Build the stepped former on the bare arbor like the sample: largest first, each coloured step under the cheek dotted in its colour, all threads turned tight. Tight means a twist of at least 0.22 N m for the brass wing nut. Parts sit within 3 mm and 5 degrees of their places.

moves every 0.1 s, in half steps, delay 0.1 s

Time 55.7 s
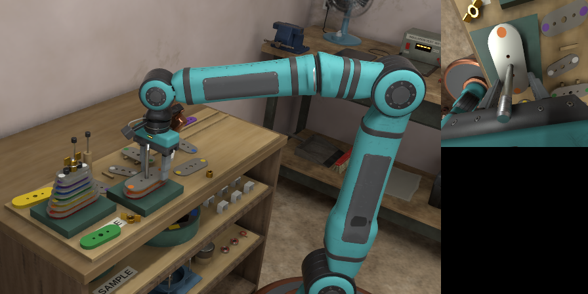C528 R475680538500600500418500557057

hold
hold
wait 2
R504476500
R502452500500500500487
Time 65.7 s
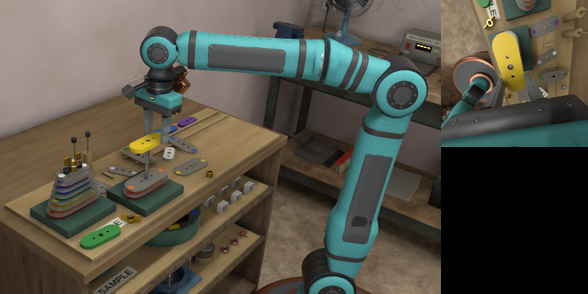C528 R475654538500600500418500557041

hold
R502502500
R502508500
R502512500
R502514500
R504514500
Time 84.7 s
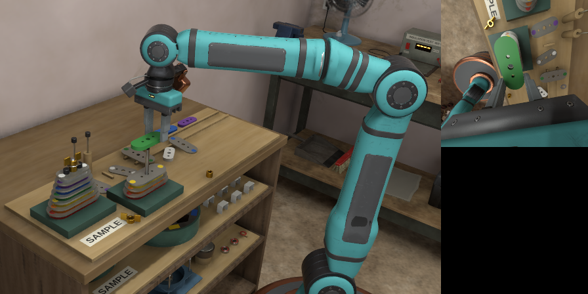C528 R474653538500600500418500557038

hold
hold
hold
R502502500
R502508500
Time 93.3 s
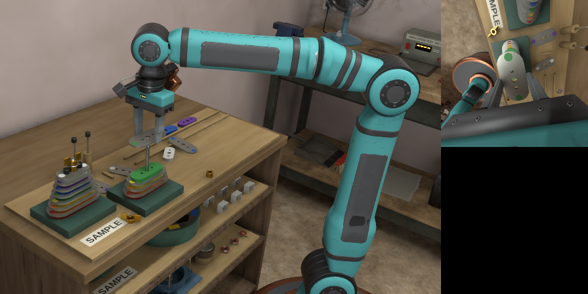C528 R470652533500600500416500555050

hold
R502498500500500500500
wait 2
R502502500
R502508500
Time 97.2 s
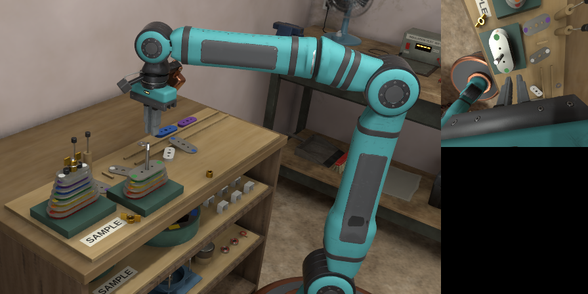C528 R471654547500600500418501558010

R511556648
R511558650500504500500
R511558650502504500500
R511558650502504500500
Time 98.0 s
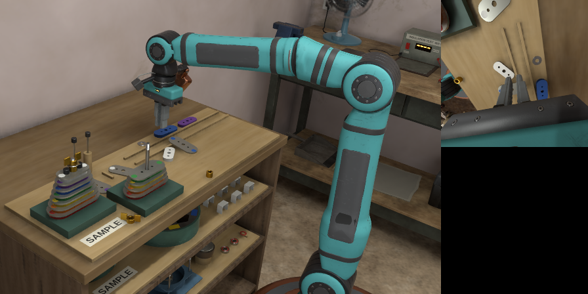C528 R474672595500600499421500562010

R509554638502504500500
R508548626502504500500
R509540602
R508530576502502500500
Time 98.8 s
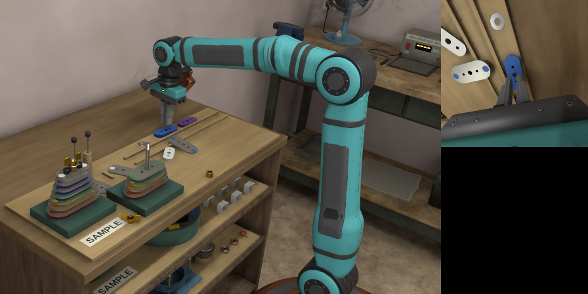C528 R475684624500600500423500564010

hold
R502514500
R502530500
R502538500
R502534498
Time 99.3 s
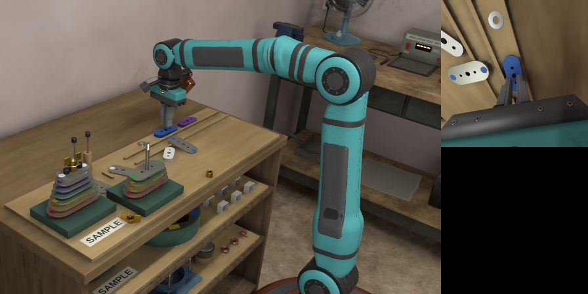C528 R475687624500600500423500564010

R498520502
R494508504
R490502508
R490502508
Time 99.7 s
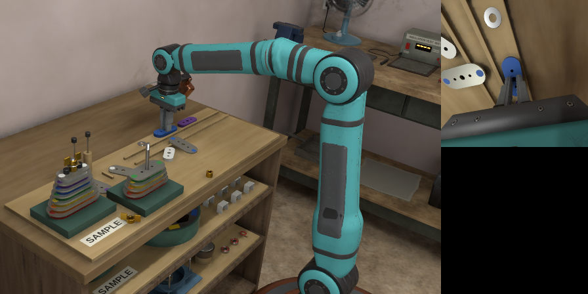C528 R475690625500600500423500564010

R492502506
hold
hold
hold
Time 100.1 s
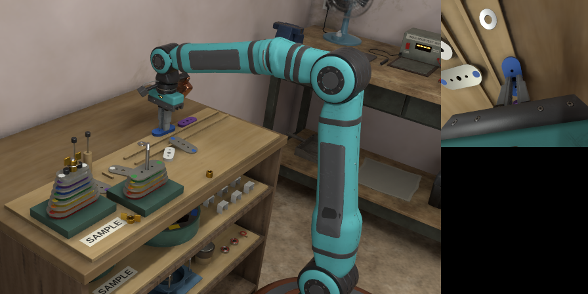C528 R474690626500600500423500564010

hold
R502492500
R502484500500500500532
R502476502
R504472502
R502478502
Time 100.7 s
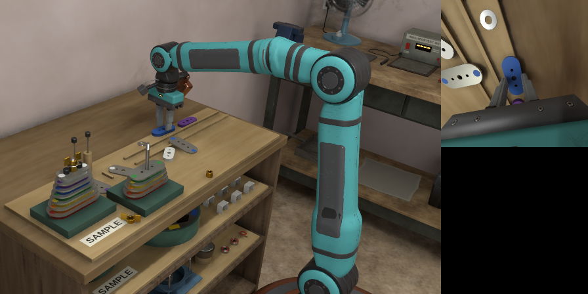C528 R474688626500600500423500564040

hold
R502494500
hold
hold
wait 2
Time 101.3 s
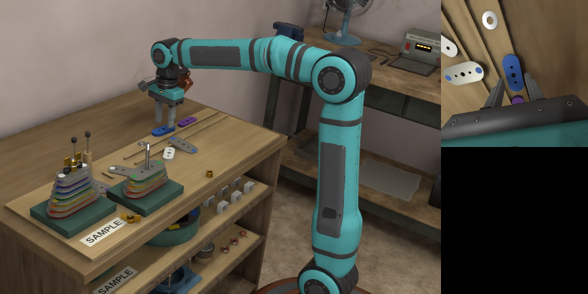C528 R474686626500600500423500564042

R502512498
R502524498
R502532498
R500528498
hold
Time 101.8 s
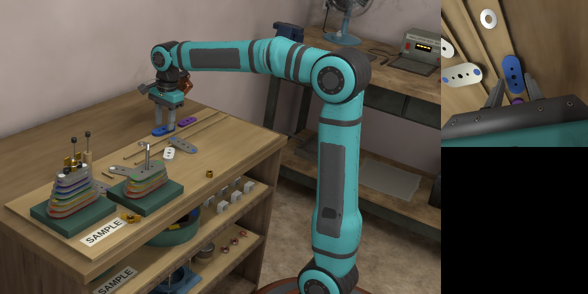C528 R474689626500600500423500564042

R502508498
R502500500
R502498500500500500485
hold
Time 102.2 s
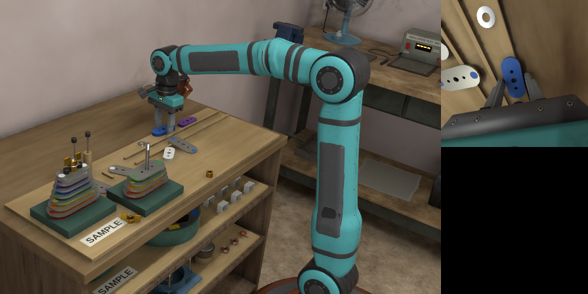C528 R474692626500600500423500564042

hold
hold
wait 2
R502478490
R501458476
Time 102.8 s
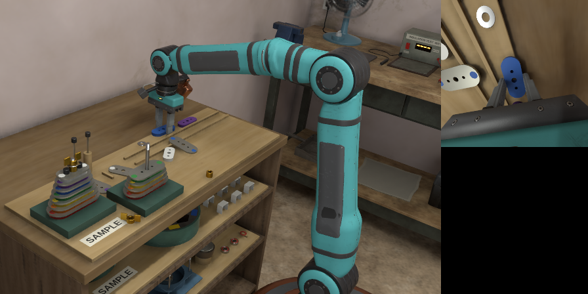C528 R474692626500600500423500564035

R499440442
R499434406500498500500
R498430372500496500500
R497428352
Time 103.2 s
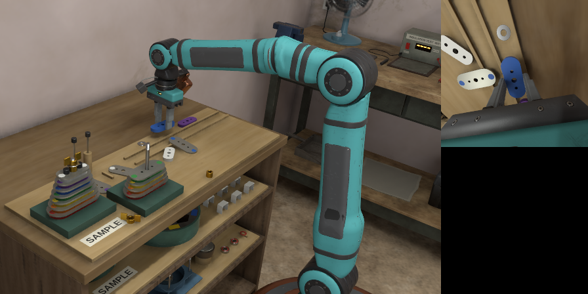C528 R473683617500600500423500564035

R496426344500496500500
R496426342498496500500
R498424342498496500500
R496424342498496500500
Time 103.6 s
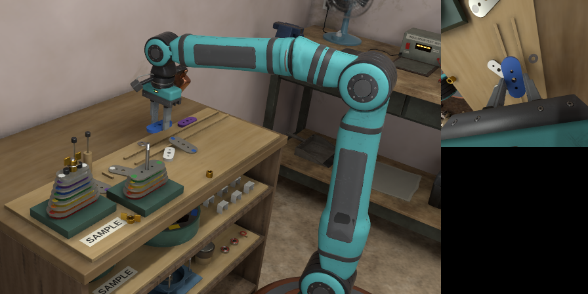C528 R472671592500600501421500562035

R496426342498496500500
R496426342498494500500
R498428344
R499430348498496500500
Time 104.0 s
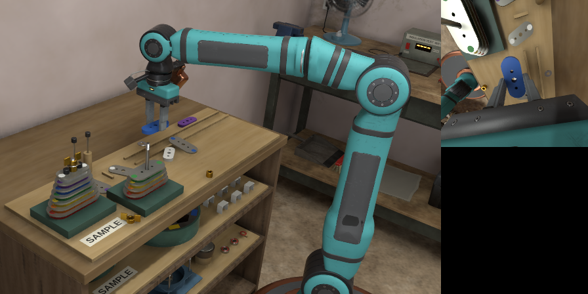C528 R472660567501600501420500560035

R499440360498496500500
R498454374
R499472392498496500500
R500488410
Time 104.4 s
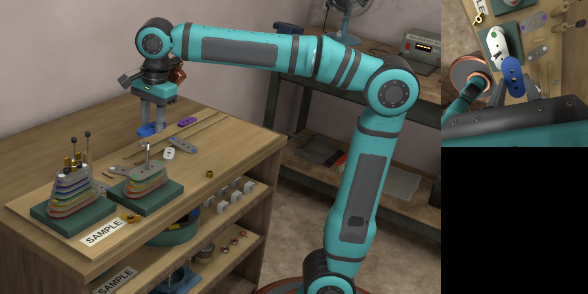C528 R471651544500600501419500558035

R501504432
R500510454
R501510474
hold
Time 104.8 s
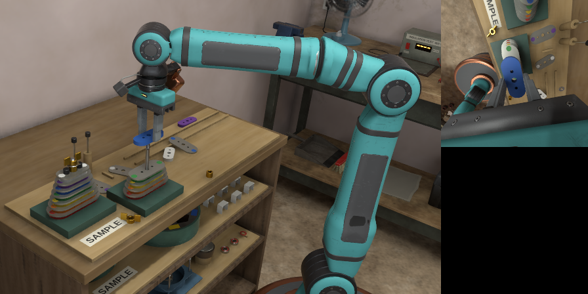C528 R471651533500600500418500557035

hold
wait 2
R502504500
R502510500
R502514500
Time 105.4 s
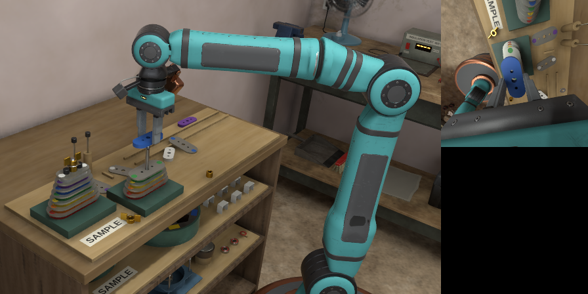C528 R471652533500600500418500557035

R502516500
R504516500
R504516500
R504516500
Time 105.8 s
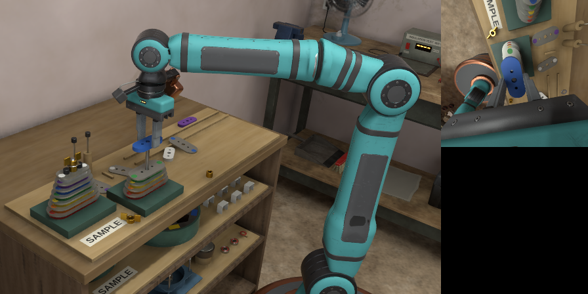C528 R470655533500600500418500557035

R502516500
hold
hold
hold
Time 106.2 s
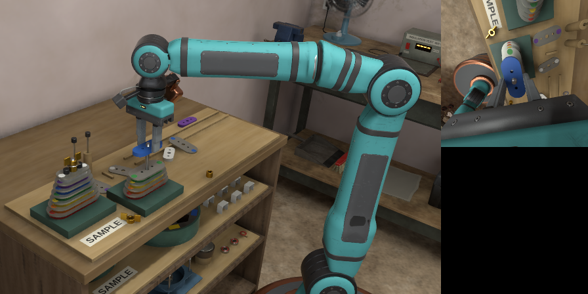C528 R470658532501600500418500557035

hold
R504514502
R504532502
R504554502
R504564500
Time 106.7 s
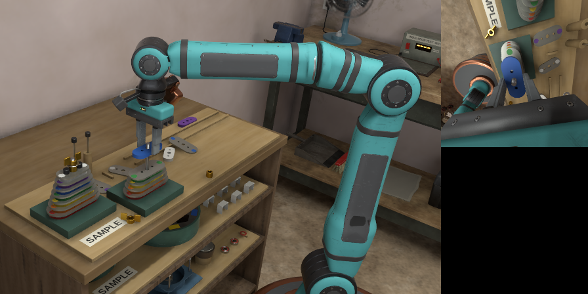C528 R470660533500600500418500557035

R502558500
R502546500
R502528500
R502514500500500502510
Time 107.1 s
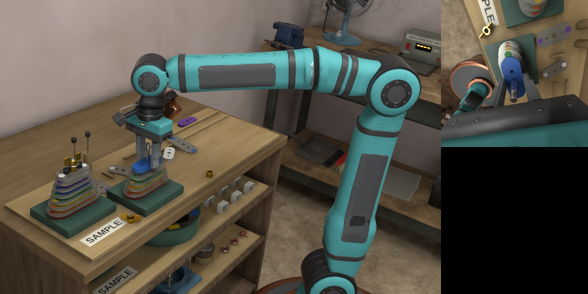C528 R471670533501600500418500557035

R504504500500500502508
hold
hold
hold
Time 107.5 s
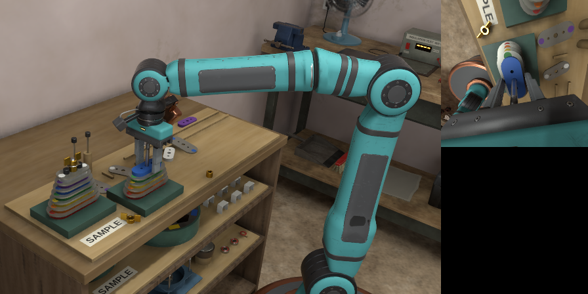C528 R471672533500600500418500557043

hold
R504478506500496500500
R507462514500490500512
R514460541502474498500
R521474571502456498500
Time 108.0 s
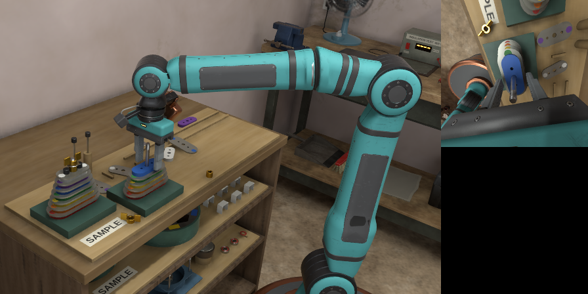C528 R471669534500600500416500555056

R529496599504440498500
R536510612504430498500
R538520618506426500500
R538528622506424500500
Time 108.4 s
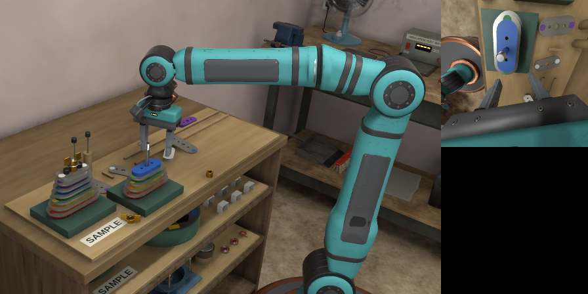C528 R475668549501600502403501525055

R536532624508424502500
R536536624508422502500
R536534622508422502500
R536536622506422502500
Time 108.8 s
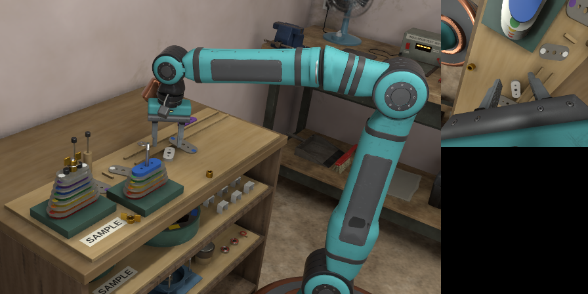C528 R481673569499600505402500482055

R536534622506424502500
R536536622506424504500
R534532614506428504500
R529530605506434504500
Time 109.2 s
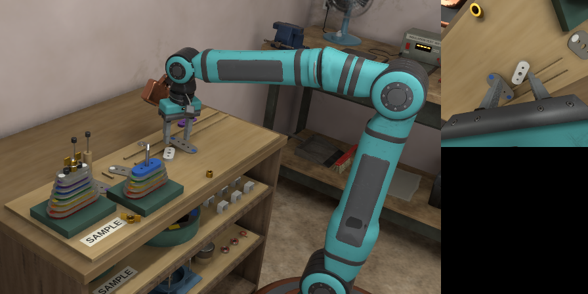C528 R486679588495600506418500443055

R524524585504448504500
R519518563504460502500
R512508537
R507502518502488500500
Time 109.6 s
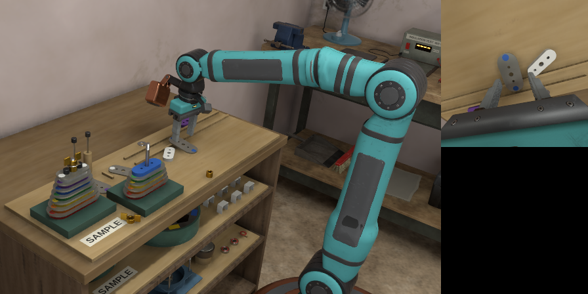C528 R490683602492599506438500422055

hold
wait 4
R500498498
hold
hold
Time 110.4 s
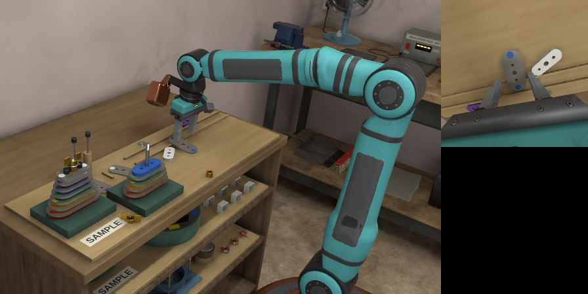C528 R490684603492599506440500420055

hold
R502516498
R502532498
R502542498
R502536500
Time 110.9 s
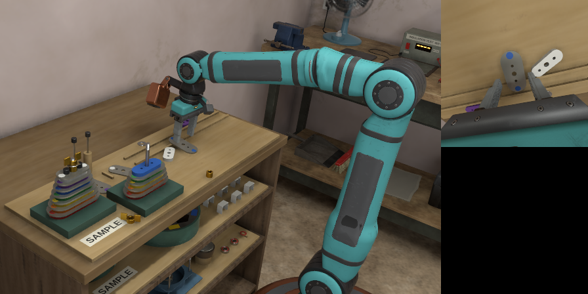C528 R490686603492599506440500420055

R502524500
hold
hold
R502498498500500502483
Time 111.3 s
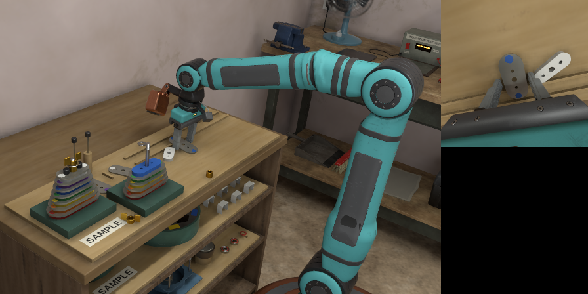C528 R490691603492599506440500420055

hold
hold
hold
hold
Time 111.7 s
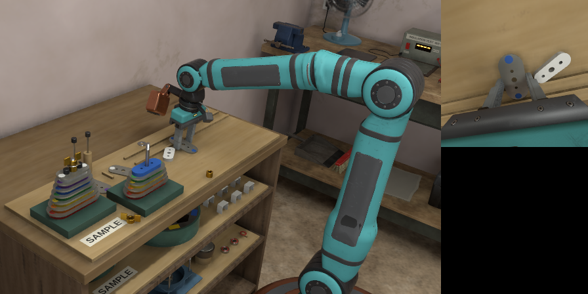C528 R490691603491599506440500420047

hold
R500478496500502500500
R497460488500508500500
R492440462500524498500
R485432435500542498500
R477428407498558496500
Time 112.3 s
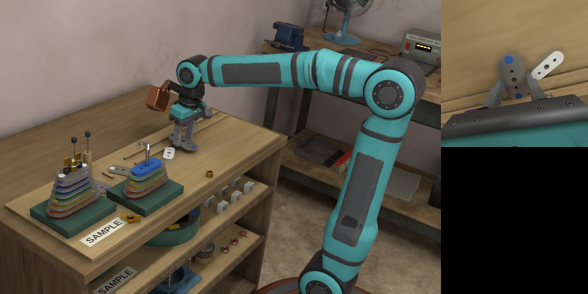C528 R489686601492599507437500422046

R473424391496566496500
R470422383494572498500
R470420381494574498500
R470420379494574498500
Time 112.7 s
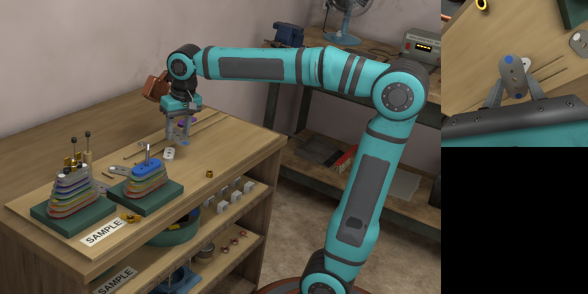C528 R485675586496600508415501448047

R470420379494574498500
R468422377494574498500
R468422377492574500500
R468424377492574500500
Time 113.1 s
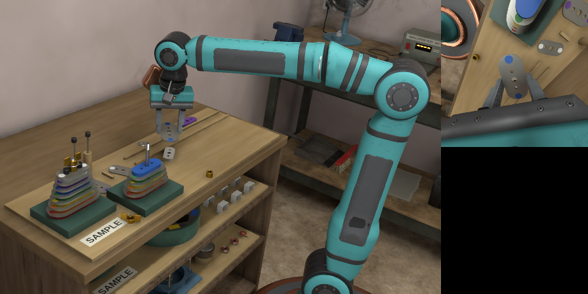C528 R480662566500600506401500487047

R470432381492574502500
R472452387494570500500
R473474397494564500500
R476492413494554500500
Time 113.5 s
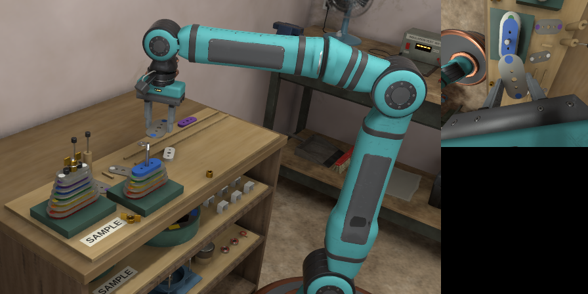C528 R475651547500600503404500528047

R481500429496544502500
R488508451496530502500
R494512466498520502500
hold
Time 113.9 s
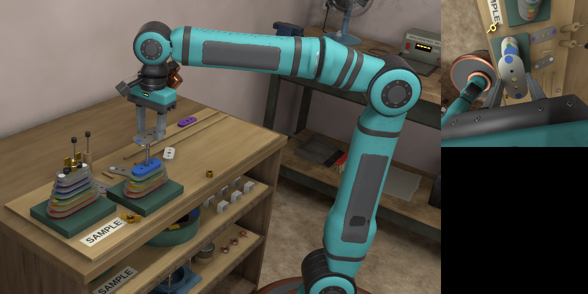C528 R471651534500600501415500553046

R500506492
R502500498
hold
hold
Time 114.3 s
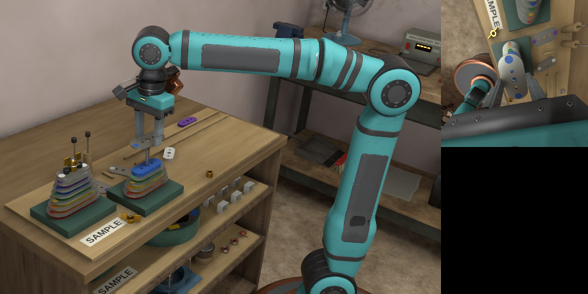C528 R470653532500600500418500557046

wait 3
R504496502
hold
hold
R504502502
R504506504
R504510502
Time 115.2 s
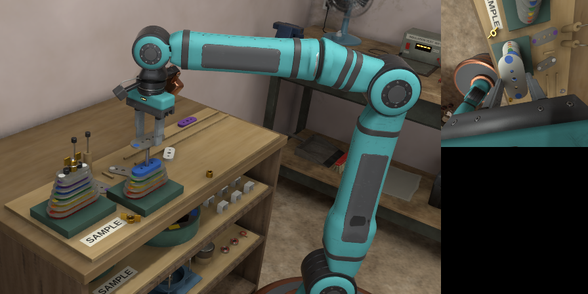C528 R470653532500600500418500557046

R502510500
hold
hold
hold
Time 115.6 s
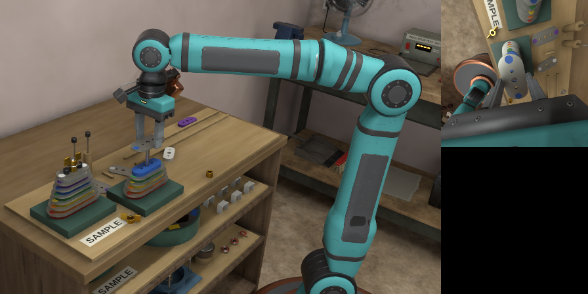C528 R470655533500600500418500557046

hold
R504502500
R504508500
R504512500
R502514500
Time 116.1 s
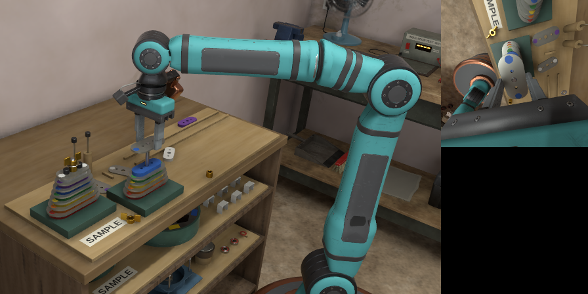C528 R471656533500600500418500557046

R502514500
R502514500
hold
hold
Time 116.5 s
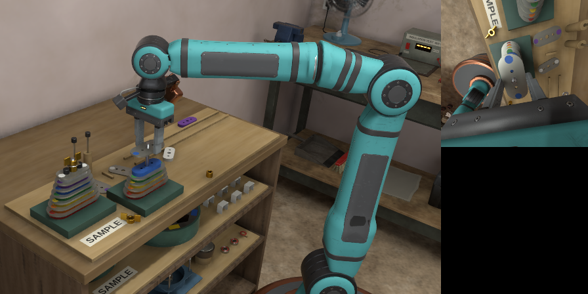C528 R470658533500600500418500557046

hold
hold
R504512502
R504526502
R502544500
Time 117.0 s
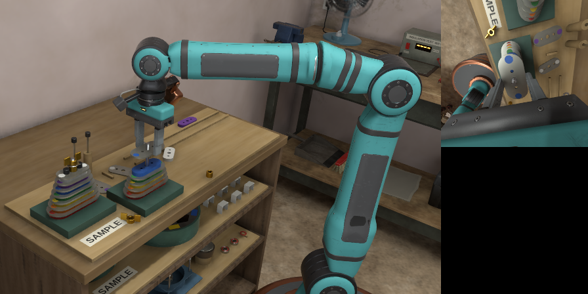C528 R471660533500600500418500557046

R502550500
R502546500
R504536500
R504522500
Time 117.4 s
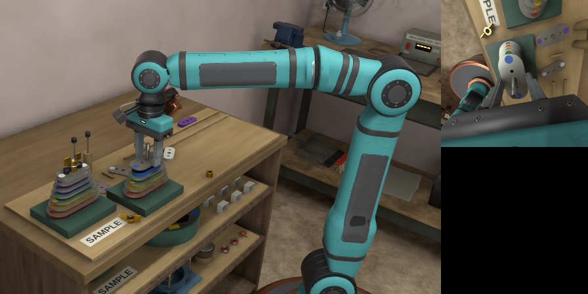C528 R470668533500600500418500557046

R502512500500500500510
R502504500500500500508
hold
hold
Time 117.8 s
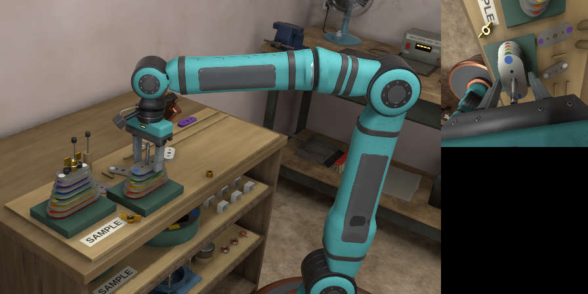C528 R471670533500600500418500557056

hold
hold
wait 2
R502476500
R502452500500500500460
